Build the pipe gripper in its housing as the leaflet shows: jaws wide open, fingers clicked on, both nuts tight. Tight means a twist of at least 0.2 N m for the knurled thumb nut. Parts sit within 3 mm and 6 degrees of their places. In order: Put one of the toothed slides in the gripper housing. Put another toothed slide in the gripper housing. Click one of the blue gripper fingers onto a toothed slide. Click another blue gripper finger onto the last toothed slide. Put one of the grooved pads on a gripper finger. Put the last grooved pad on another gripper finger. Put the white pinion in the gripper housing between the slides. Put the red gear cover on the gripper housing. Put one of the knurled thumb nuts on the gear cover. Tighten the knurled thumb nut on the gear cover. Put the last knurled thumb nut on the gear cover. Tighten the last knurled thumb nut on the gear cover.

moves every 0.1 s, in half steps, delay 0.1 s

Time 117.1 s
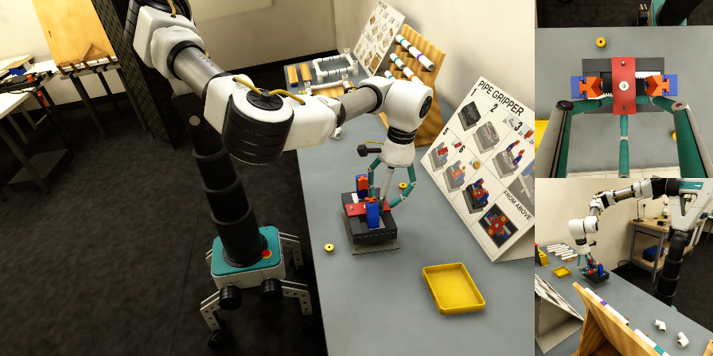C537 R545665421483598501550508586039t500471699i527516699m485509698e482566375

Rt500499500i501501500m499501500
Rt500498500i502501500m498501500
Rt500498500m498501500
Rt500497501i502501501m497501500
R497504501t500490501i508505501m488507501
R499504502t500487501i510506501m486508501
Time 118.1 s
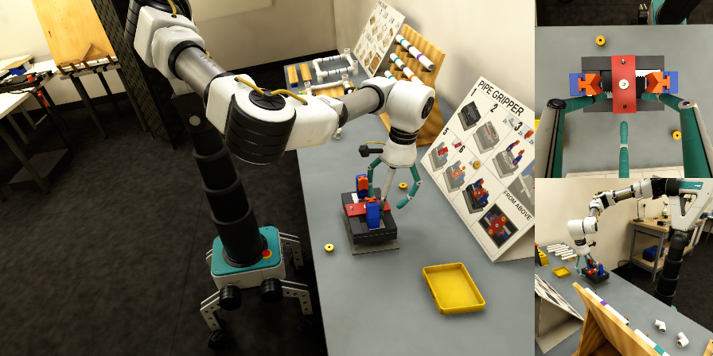C537 R546665421482598501550508586071t500458699i540523700m468519700e483566376

Rt500504500i495497500e500498500
Ri494497500
R499498502t500501500i496498500m499500500
Rt500503499i495499499m504497499
Rt500509499i489495498m511493498
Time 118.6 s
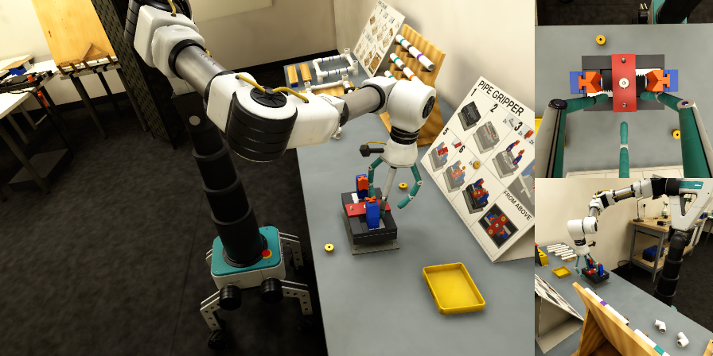C537 R547665421482598501550508586068t500460699i537520700m468519699e483565376

Rt500514497i482491496m518490496
Rt500514498
Rt500508498i491498498m503498499
Rt500502500i497502500m494503502
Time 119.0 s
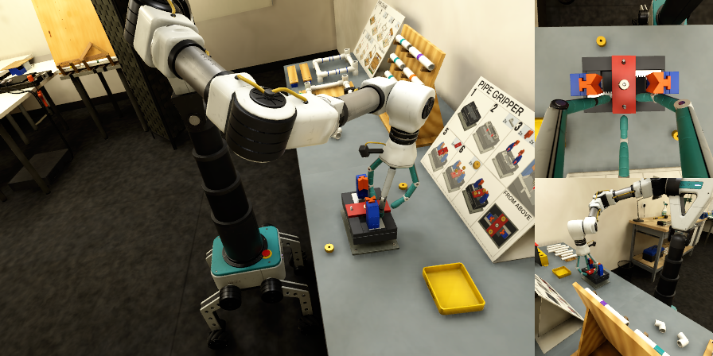C537 R546665420482598501550508586045t500466698i530514698m484509696e483566376

Rt500500501i500503500m491505502
R511490502t500499501i501505501m492505502
R518482501501500498500t500498500i502505500m494504501
R523470500t500498500i503504501m495503501
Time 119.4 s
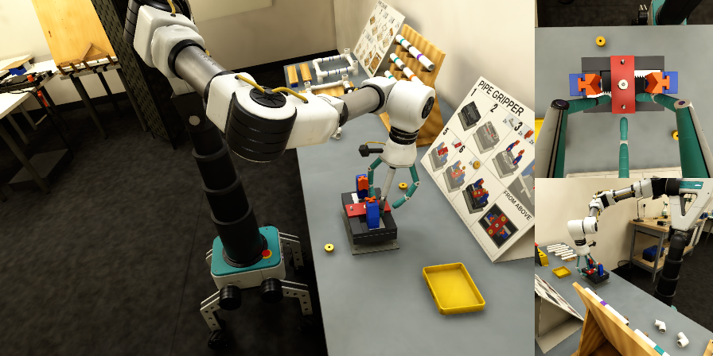C537 R546665421482598501550508586055t500463699i531517699m475515698e484565376

R525454501t500500501i500500501m498501501
R519452507t500505501i494497501m503498501
R515458514499502497500t500512500i490494500
R516478528500504496500t500512500i490494500m504498500
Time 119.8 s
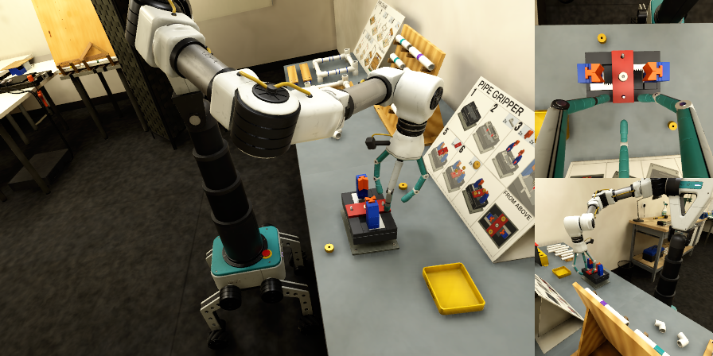C537 R551658421483598502551507586049t500468700i527516700m475515700e486563376

R521500543499506495500t500506500i495497500m504497500
R529518564498510492500t500501500
R540534582497512489500t500508498i490494497m512493497
R546542598498516487500t500501500i499500500m501500500
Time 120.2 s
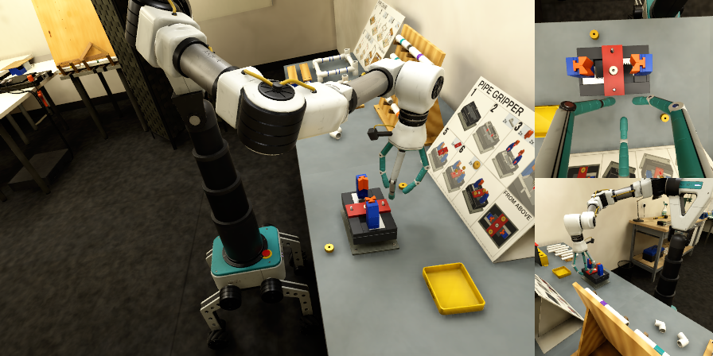C537 R555659428486599502554506584038t500475700i522513700m478512699e490567381

R549546606498516485500e545538562
R549544606498516485500
R545542599498514485500
R539540586497514486500
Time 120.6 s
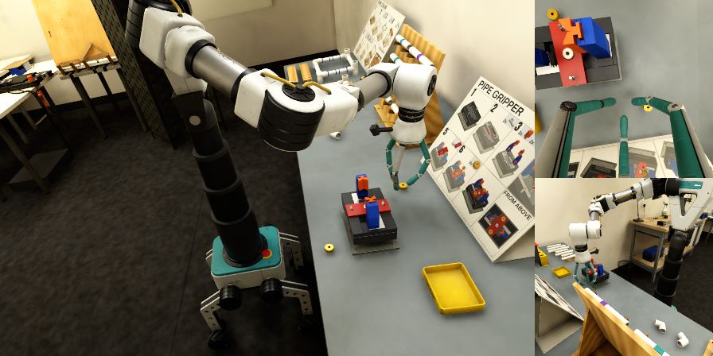C537 R565668447495600501563502578036t500476700i521512699m479512699e498573393

R530542567497510489500
R519540546498508492500
R511536525
R503526511
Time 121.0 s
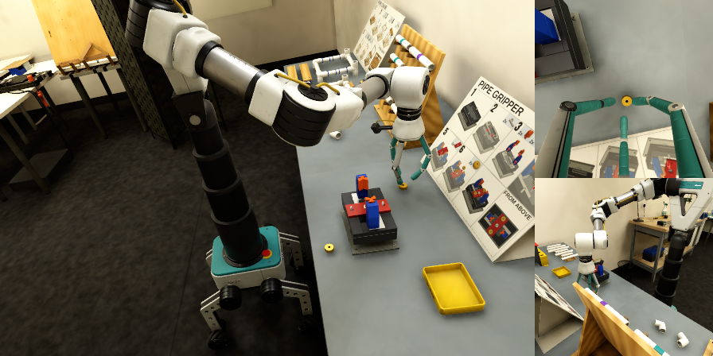C537 R570675456499600500567501574036t500476700i521512700m479512699e501578401

R500514504
hold
hold
hold
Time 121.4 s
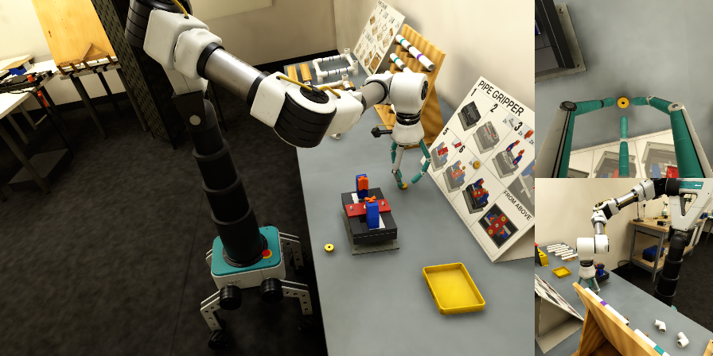C537 R570677457500600500567500574036t500476700i521512700m479512699e501579402

R499498502
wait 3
R495500501
R493506500
R491514499
R493522500
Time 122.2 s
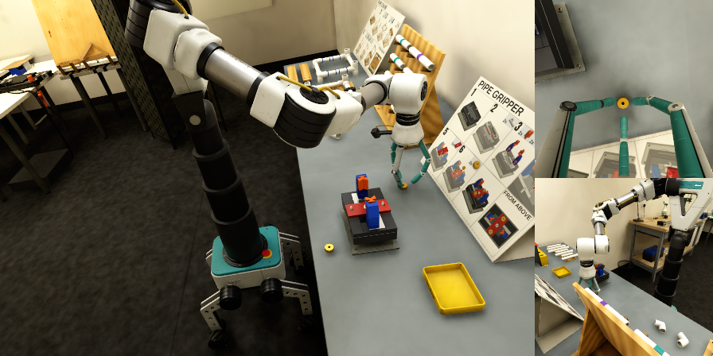C537 R570678457500600500567500574036t500476700i521512700m479512699e501580401

R495522501
R497518501
hold
hold
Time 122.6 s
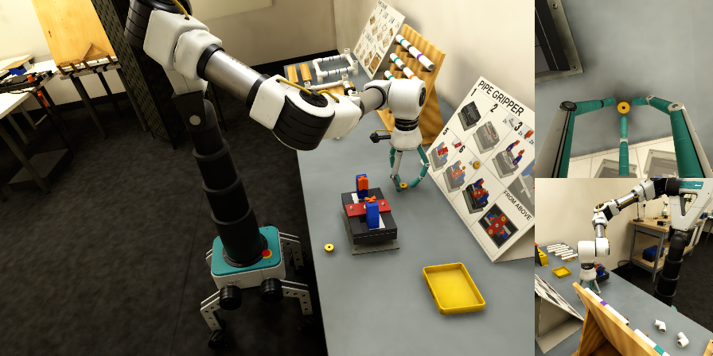C537 R569682457500600500567500574036t500476700i521512700m479512699e500582402

hold
Rt500503500i498498500m502499500
Rt500505500i496497500m504497500
Rt500505500i496497500
Rt500505500i496498500m504497500
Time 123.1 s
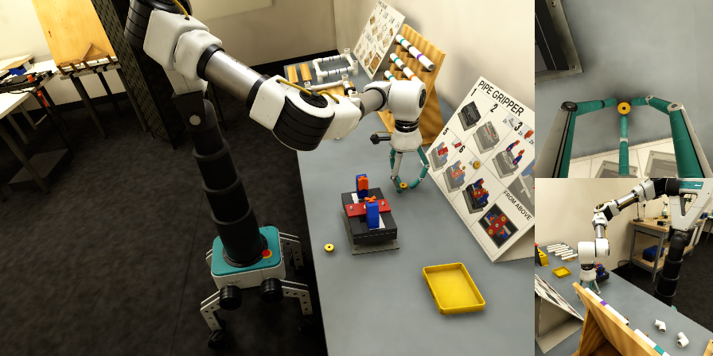C537 R569682456500600500567500574028t500480700i518510699m482510699e500582402

Rt500505500i496498500m504498500
Rt500505500i496498500m504498500
Rt500501500i499500500m504498500
Rt500504499i496497499m504498499
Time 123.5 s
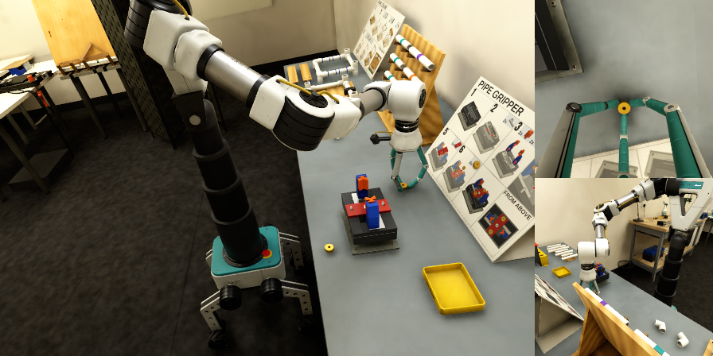C537 R569682456500600500567500574022t500484700i515509700m485509700e500582402

Rt500508497i491494496m509495496
Rt500512495i485491494m513492494
Rm513492495
hold
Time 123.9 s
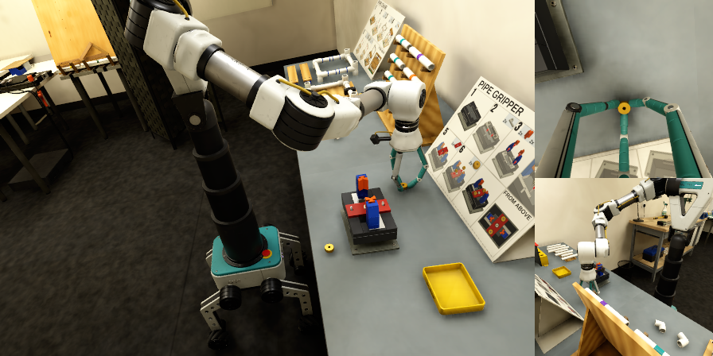C537 R569682456500600500567500574019t500485699i514509699m486508699e500582402

hold
R496486502t500510497m512491495
R496472500
R490450489500504500500
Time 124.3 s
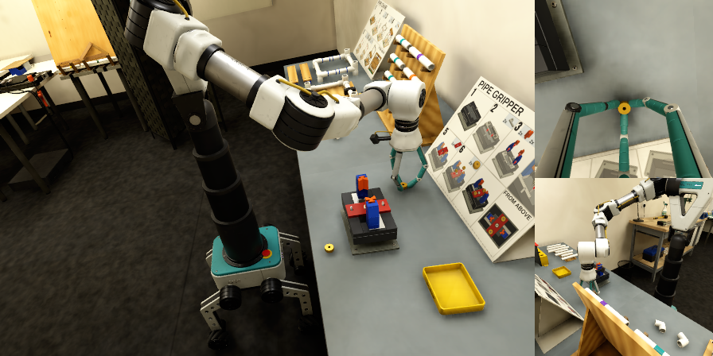C537 R569680456500600500567500574019t500485699i514509699m486508699e500581402

R483436478500508500500
R470432461500512500500e477464442
R456438446500518500500
R445444428500524500500
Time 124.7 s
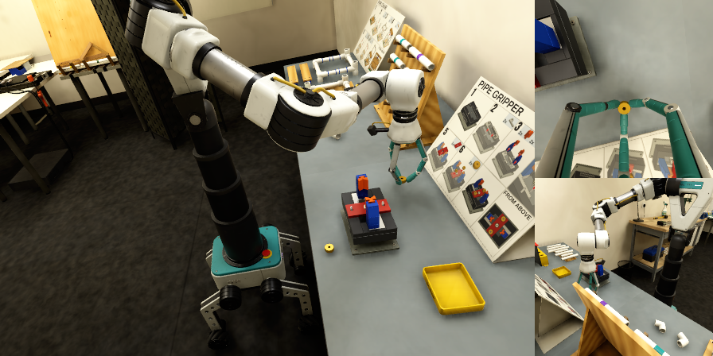C537 R564669449500600500573500569019t500485699i514509699m486508699e497576393

R436444415500528500500
R432442408500530500500
R430442407499532502500i487490495
R431444412501530503500
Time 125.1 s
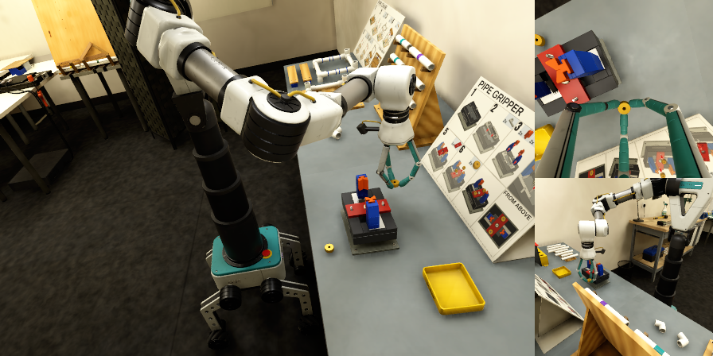C537 R553660434501600500584499555019t500485699i514509699m486508699e485569378

R439450419501528503500
R448464434500522500500
R460482450500518500500
R475502468
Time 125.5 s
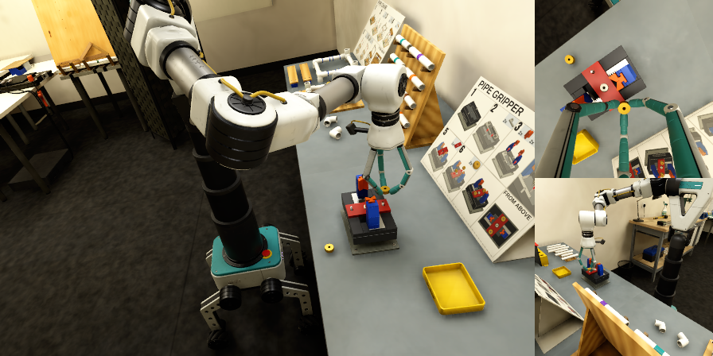C537 R546655423501600500590499544019t500485699i514509699m486508699e474563369

R486514485499506502500
R494514494
R497510501
hold
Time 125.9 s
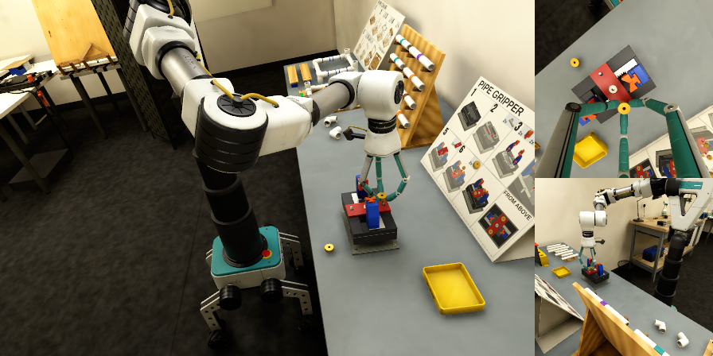C537 R544657421500600500591500542019t500485699i514509699m486508699e472563368

hold
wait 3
R497498501501500498500
R500500500502500497500
R501502498
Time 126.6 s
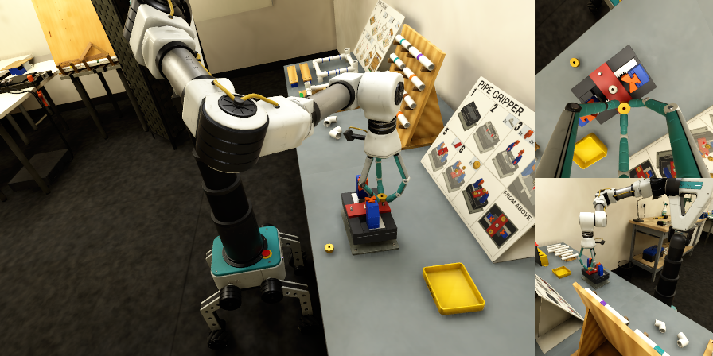C537 R544658421501600500591499542019t500485699i514509699m486508699e472563368

R500504500502500497500
R500506500
R499508502i488489495m512491495
R499508502
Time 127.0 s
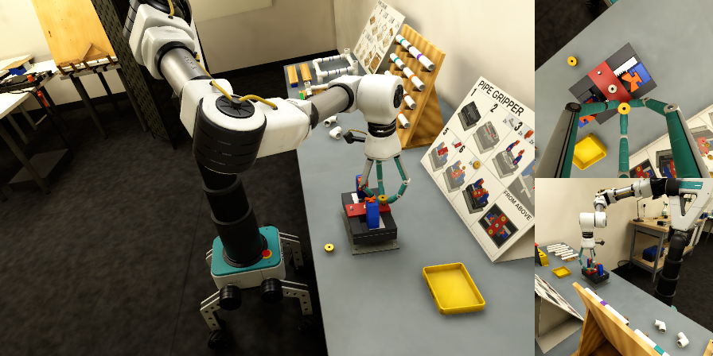C537 R545659420502600501591498542019t500485699i514508699m486508699e471563368

R498508503
hold
hold
hold
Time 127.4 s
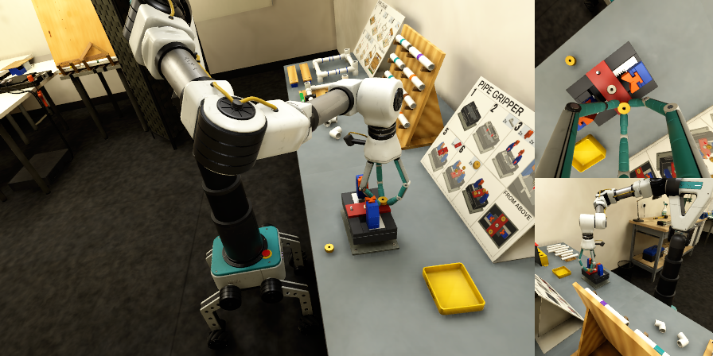C537 R545660421502600501591498542019t500485699i515508699m486508699e472563368

hold
Rt500510497i487491494m512490495
R497498501500508500500
R496498502500520500500
R496498502500542500500e498498499
R496498502500568500500
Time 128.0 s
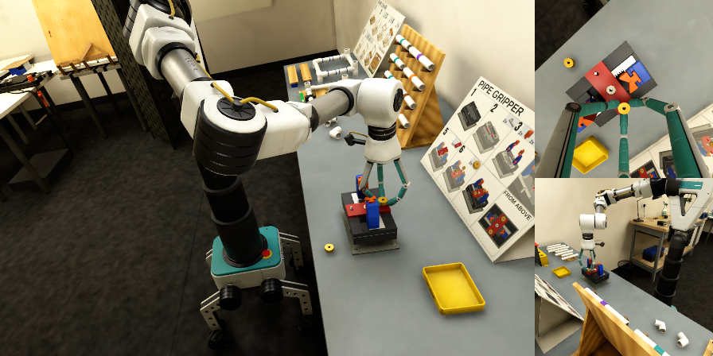C537 R545661421502600501595498532019t500485699i515508699m486508699e471564368

R496498502500588500500
R496498502500600500500
R498498503500594500500
R498498503500576500500
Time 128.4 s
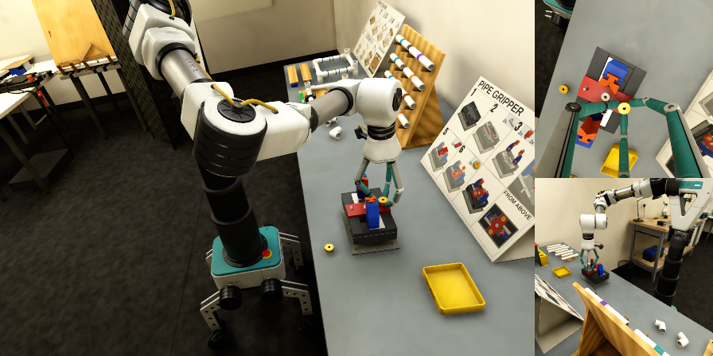C537 R545661420502600500597498474019t500485699i515508699m486508699e471565368

R498498503498550499500
hold
Rt500505499i493496498m506495498
R496498502500502500500t500501500i500500501m500500501
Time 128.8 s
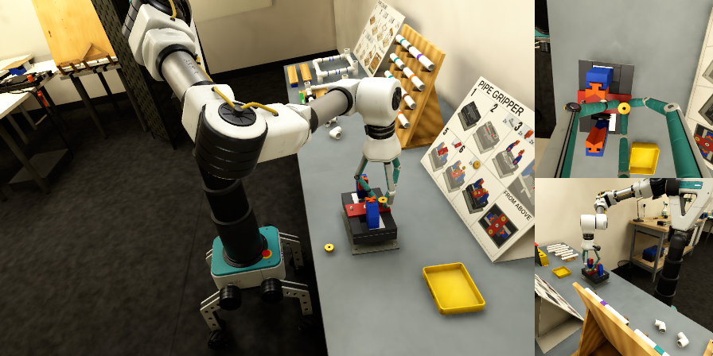C537 R545660421502600499591498459021t500484699i516508700m486509700e471566369

Rt500499500i501501500m499501500
Rt500498500i501501500m499501500
Rt500498500i502500499m498500499
Rt500497500i502501500m498501500
Rt500494500i505503500m495502500
Ri504503500
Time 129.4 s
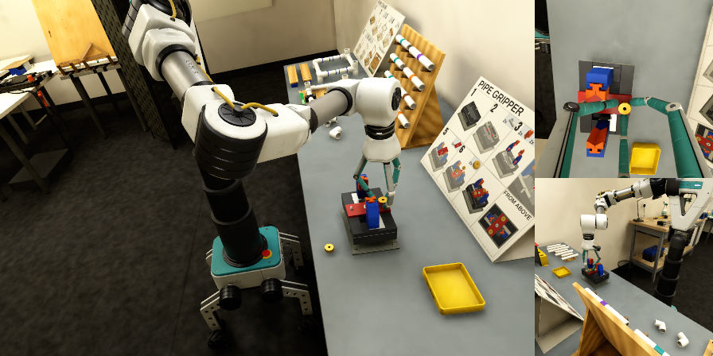C537 R544661421502600499591498459029t500480699i519510699m483510699e471566369

Ri502502500
R499496502m498501500
Rt500499500
R501496503501498503500
R501496503502492504500
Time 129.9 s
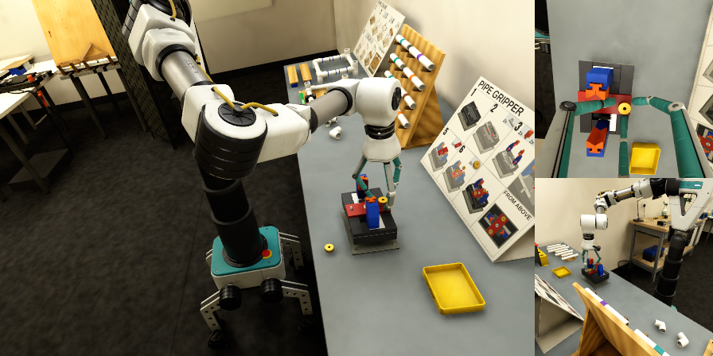C537 R545661421501600499592499460036t500476699i521512699m479512699e471566369

R501496503502486504500
R499496502501472503500
R499496502500454500500e504490498
R499496502500444500500
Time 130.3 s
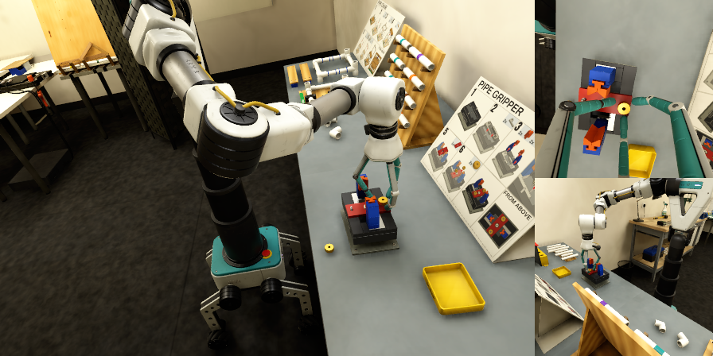C537 R545660421500600500596500473036t500476699i521512699m479512699e472566369

R499496502500444500500
R503496502500456500500
R515496502
R520494502
